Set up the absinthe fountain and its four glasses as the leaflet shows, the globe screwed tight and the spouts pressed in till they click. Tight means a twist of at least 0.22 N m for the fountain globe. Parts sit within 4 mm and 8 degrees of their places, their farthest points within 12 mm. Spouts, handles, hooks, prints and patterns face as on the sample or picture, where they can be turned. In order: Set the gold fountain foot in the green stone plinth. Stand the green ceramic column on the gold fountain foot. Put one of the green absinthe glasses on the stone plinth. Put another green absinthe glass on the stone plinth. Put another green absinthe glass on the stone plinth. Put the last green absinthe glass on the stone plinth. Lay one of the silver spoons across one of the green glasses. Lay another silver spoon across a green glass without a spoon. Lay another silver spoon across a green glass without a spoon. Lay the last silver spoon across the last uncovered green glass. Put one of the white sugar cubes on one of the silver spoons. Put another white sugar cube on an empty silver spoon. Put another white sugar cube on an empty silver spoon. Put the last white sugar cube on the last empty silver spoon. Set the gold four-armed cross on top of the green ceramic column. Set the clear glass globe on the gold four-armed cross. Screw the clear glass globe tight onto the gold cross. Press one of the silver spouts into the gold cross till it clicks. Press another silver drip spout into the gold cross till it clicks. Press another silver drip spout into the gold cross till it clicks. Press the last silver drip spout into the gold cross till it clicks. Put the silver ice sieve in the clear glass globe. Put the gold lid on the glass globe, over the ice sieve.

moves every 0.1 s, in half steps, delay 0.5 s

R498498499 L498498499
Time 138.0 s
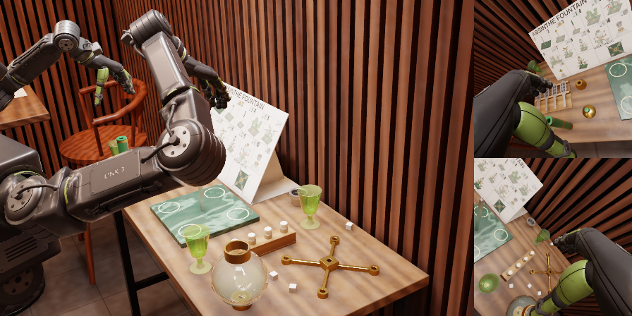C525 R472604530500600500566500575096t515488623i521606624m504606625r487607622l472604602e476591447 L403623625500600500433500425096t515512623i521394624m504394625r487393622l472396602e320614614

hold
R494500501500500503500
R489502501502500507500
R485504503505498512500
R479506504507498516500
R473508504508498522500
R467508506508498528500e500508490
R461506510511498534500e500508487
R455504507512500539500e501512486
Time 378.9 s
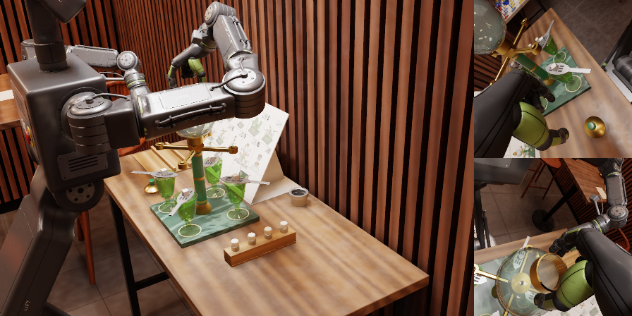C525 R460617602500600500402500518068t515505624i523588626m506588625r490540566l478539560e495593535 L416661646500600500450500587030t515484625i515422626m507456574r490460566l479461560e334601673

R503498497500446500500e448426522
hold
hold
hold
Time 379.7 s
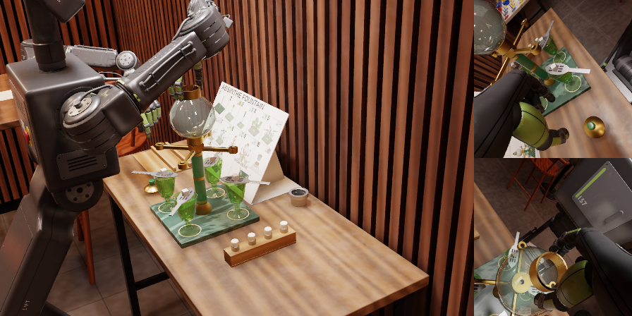C525 R460617603500600499442499418068t515505624i523588626m506588625r490540566l478539560e478568552 L416661646500600500450500587030t515484625i515422626m507456574r490460566l479461560e334601673

hold
hold
Rt500505500i500496500m500495500
hold
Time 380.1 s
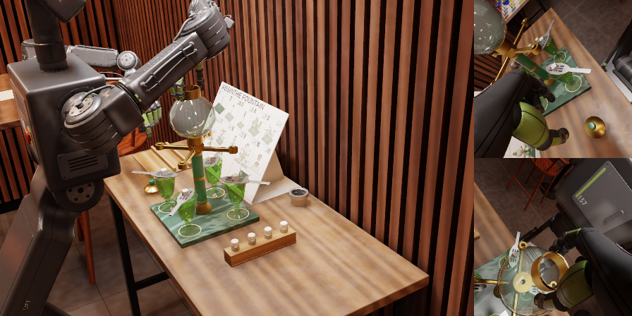C525 R461617603500600499442499419068t515505624i523588626m506588625r490540566l478539560e478568552 L416661646500600500450500587030t515484625i515422626m507456574r490460566l479461560e334601673

R498498496501502498500i500496500m500495500
R498498496501504498500t500504500i501496500m500495500
R500496497500510500500t500504500i501496500m500495500e506512499
R500498497502516501500t500504500i500495500m500495500e513520497
R500498497502532501500t500499500i500495500m501500500e522526489
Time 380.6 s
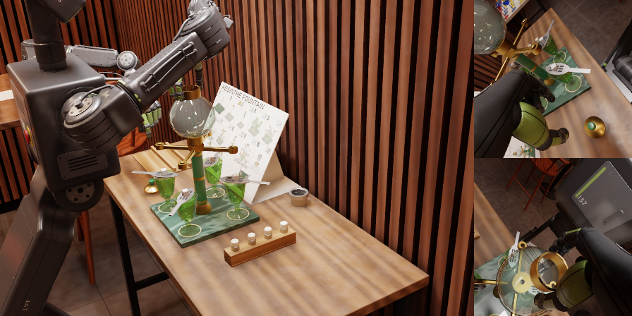C525 R460617603500600499442499419063t515507624i523586626m506586625r490540566l478539560e478568552 L416661646500600500450500587030t515484625i515422626m507456574r490460566l479461560e334601673

R498498496500550500500t500502500i500499500m500498500
R498498496500576500500t501511499i499496500m500495499r500500498l501500498
R500498497502598501500t502520498i499493499m499491498r500500497
R499498494502608501500t503522497i499491499m500491498l501500497e554524415
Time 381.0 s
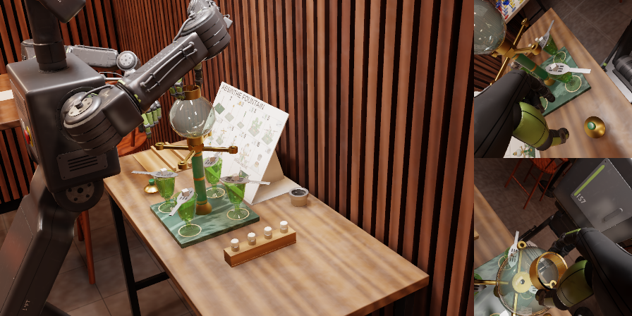C525 R460617603500600500438500422054t515511624i524581626m506580625r490540566l478539560e480570551 L416661646500600500450500587030t515484625i515422626m507456574r490460566l479461560e334601673

R498498493502610501500t503522497i499489499m500489498r500500497
R497498495502612501500r500500497l501500498
R497498495502612501500t505522497l500500498e513464402
R497498495503612500500r500500497l500500498
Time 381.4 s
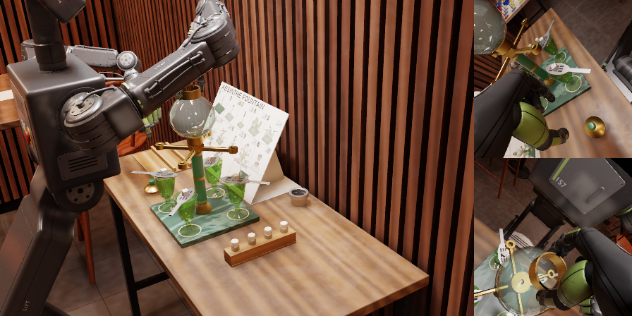C525 R460617603501600500410500457053t514512624i524580626m506579625r490540565l479539559e487572541 L416661646500600500450500587030t515484625i515422626m507456574r490460566l479461560e334601673

R497498495503610500500e476426421
R495500493502604501500r500501497l500501498
R495500493502598501500e431392464
R494500495500594500500e397372490
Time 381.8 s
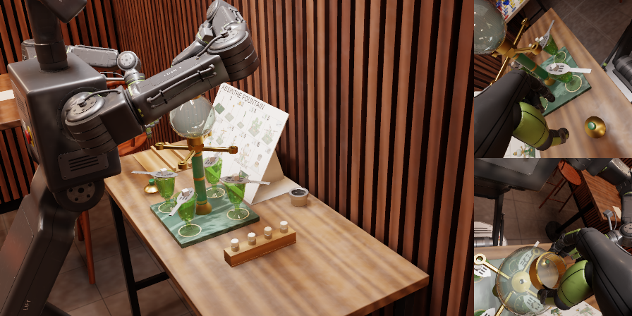C525 R461617603500600499407501537051t513513624i524579626m506578625r490540561l479539556e494571521 L416661646500600500450500587030t515484625i515422626m507456574r490460566l479461560e334601673

R494500495501592498500t506522496i499490498r500501498l500501498e358362519
R495500496501594498500e318370542
R495498496501600498500
R498498496501606498500t507522497m500489497r499502499
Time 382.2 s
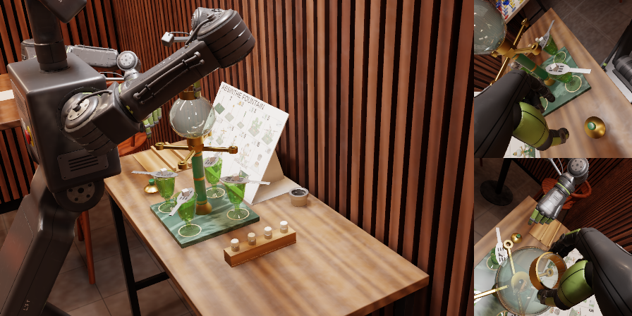C525 R461617603500600500461500592051t513513624i524579626m506578626r490540559l479540554e485553508 L416661646500600500450500587030t515484625i515422626m507456574r490460566l479461560e334601673

R500498497501610498500e350474573
R498498499501612498500e428502565
R500498500503612500500e481516564
R500498500501612498500e516526570
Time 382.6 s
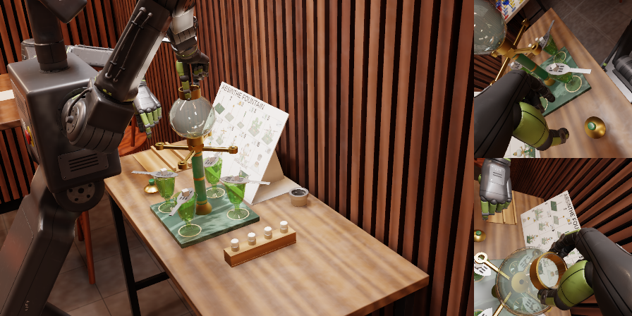C525 R460617602499600499528501596051t513513624i524579625m506578626r490541556l478541551e450527515 L416661646500600500450500587030t515484625i515422626m507456574r490460566l479461560e334601673

R499498502501612498500e540536577
R500498503501612498500e556546580
R500498503500610500500e566556577
R500498503500610500500e574566574
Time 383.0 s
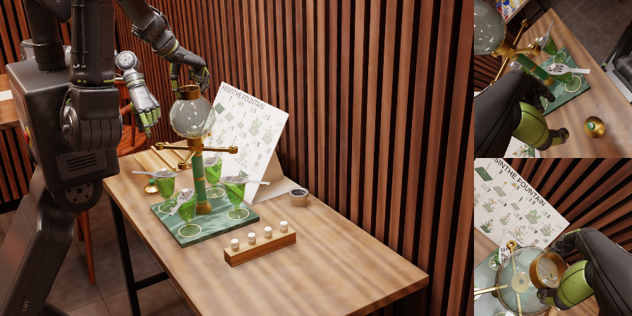C525 R460617602499600500589501546051t514514624i524580625m506579626r490543556l478541551e430525529 L416661646500600500450500587030t515484625i515422626m507456574r490460566l479461560e334601673

R500498503500612500500e580576563
R502498501500602500500e573576549
R503498500498560499500
R503498500498522499500e515520513
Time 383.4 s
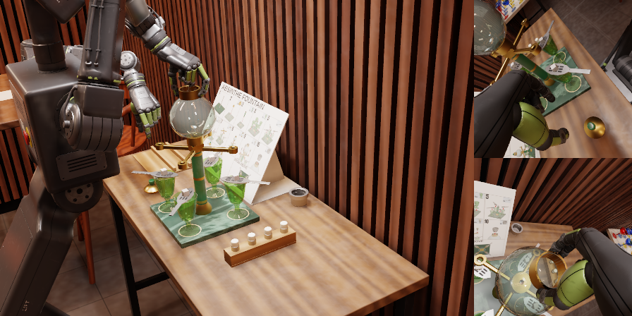C525 R460617602500600501594501465051t515513624i524580625m506578625r490543556l478541551e442534544 L416661646500600500450500587030t515484625i515422626m507456574r490460566l479461560e334601673

hold
Rt503521497i499488499
R500498497500500500500
hold
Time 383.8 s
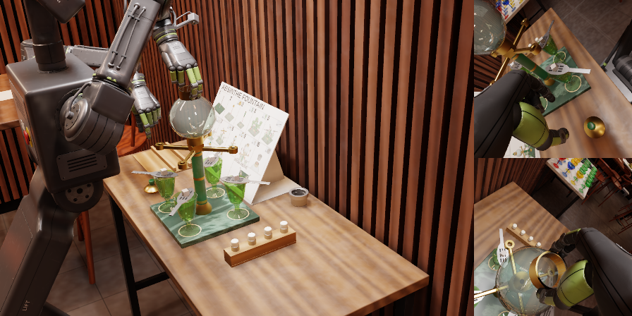C525 R460617602499600500545501411051t515514624i524580625m506579625r490543556l478541551e455547554 L416661646500600500450500587030t515484625i515422626m507456574r490460566l479461560e334601673

hold
hold
R500498497500500500500
hold
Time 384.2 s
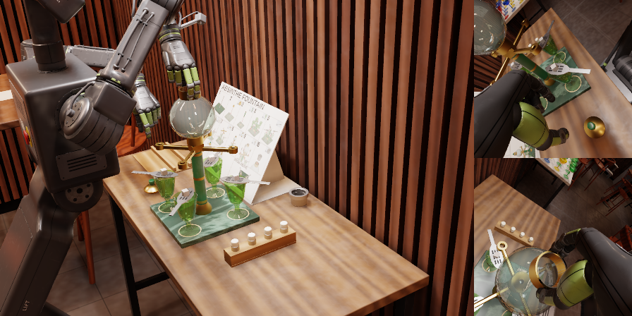C525 R459617602500600500541500409051t516514624i524580625m506579625r490543556l478541551e456547554 L416661646500600500450500587030t515484625i515422626m507456574r490460566l479461560e334601673

hold
hold
Rt501521496
hold
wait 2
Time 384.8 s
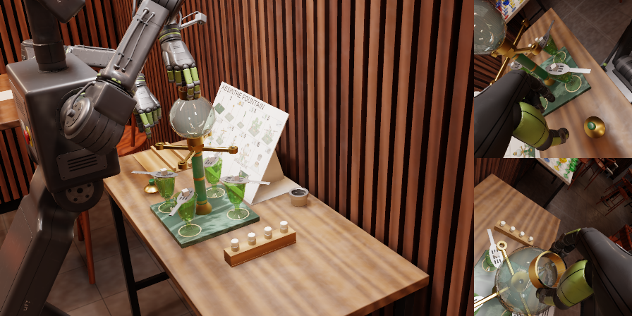C525 R459617602499600500541500409051t516514624i524580626m506579625r490543556l478541551e456547554 L416661646500600500450500587030t515484625i515422626m507456574r490460566l479461560e334601673

hold
R501498498500496500500t500510499i499494499m500494499
R504498498500492497500t500500501i500500501m500499500e509508502
R504498498500488497500t500498500i500502500m500502500
R503498500500484500500t501496500i500504500m500504500e516510500
R501500498500468500500t501493499i500508499m500509499r500499502l500499502e528514494
R498500496499450502500m501509500r501497503l500499504e540522489
R497500495499424502500t500496500i500503500m501506500r500498506l500499503e555530480
R498500496500402500500m501501500r500499504l501499505
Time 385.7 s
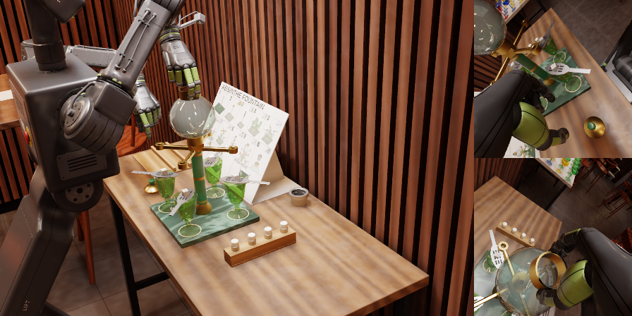C525 R460617602500600500545500411054t514512625i524581626m506580626r490543556l478541551e458548554 L416661646500600500450500587030t515484625i515422626m507456574r490460566l479461560e334601673

R498498496500392500500r500500503l501499504
R498498496498390499500t500501500r500500502l501499504e535490441
R498500496500390500500r500500502
R497498497500390500500r500500502
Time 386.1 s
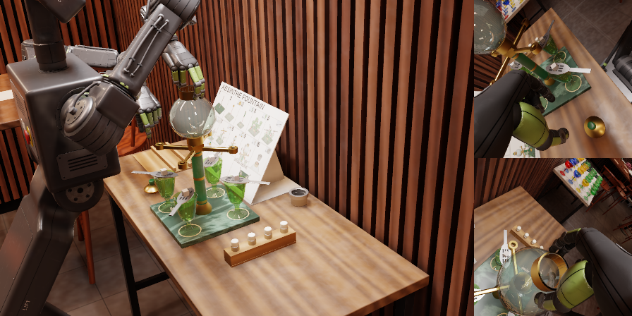C525 R460617603499600499575500433069t515505624i524589625m506589625r490540559l478540554e467552551 L416661646500600500450500587030t515484625i515422626m507456574r490460566l479461560e334601673

R497498497500388500500r500500502
R500498497500388500500r500500502
R500498497499390502500r500500502
R498498496499392502500
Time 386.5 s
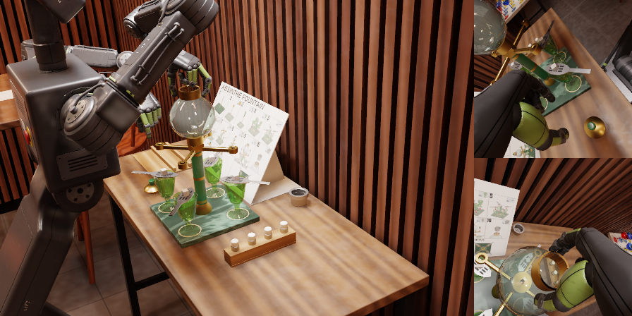C525 R460617603500600500600500509068t515506624i524588626m507589625r490540563l479539559e476552538 L416661646500600500450500587030t515484625i515422626m507456574r490460566l479461560e334601673

R497498497500396500500
R498498499500404500500e532564461
R498498499500408500500
R500496497502408501500
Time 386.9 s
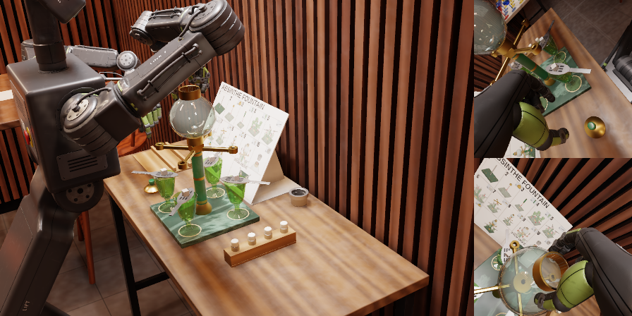C525 R460617603500600500561501579067t515506624i524588626m507589625r490540565l479539559e490562520 L416661646500600500450500587030t515484625i515422626m507456574r490460566l479461560e334601673

R500498497502406501500
R500498497500400500500
R500498497498396499500
R500498497501392498500
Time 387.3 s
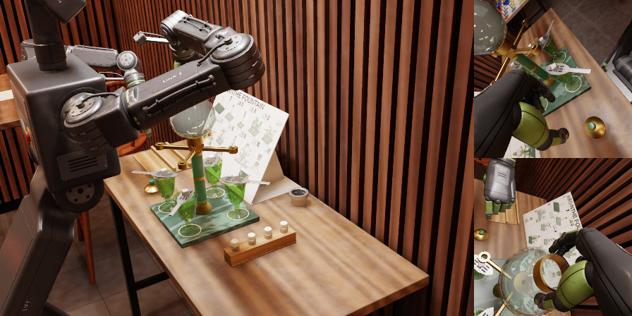C525 R460617603500600499492501600067t515506624i524588626m507589625r490540566l479539559e497576512 L416661646500600500451500587030t515484625i515422626m507456574r490460566l479461560e334601673

R500498497501388498500
R500498497500388500500e470506597
R500498497498388499500e461478592
R498498496500390497500e454444581
